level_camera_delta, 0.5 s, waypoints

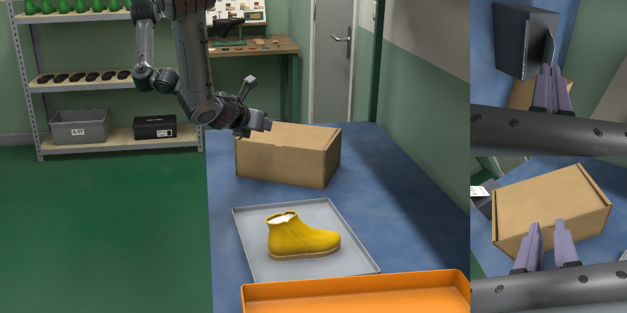R 58 448 1252, 50 44 74, 83 0 -56, 18. L -58 518 1638, 89 45 -1, 45 -89 -1, 0. Base. Camera 653, -1 39 92, 100 4 0

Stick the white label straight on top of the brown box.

R500500500 L540431435500514501500 B500500500
